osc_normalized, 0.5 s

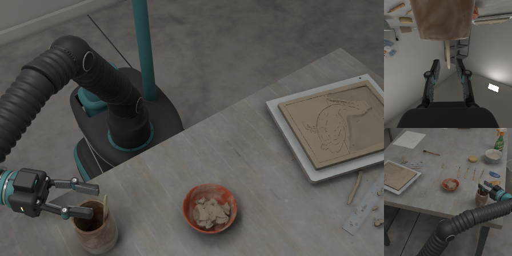R 557 -289 964, 64 76 -14, -76 65 0, 36. Camera 960 -326 1640, -51 34 -79, 56 83 0

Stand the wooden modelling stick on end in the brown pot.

[-0.215, -0.264, 0.161, -0.005, 0.000, 0.011, -0.72]
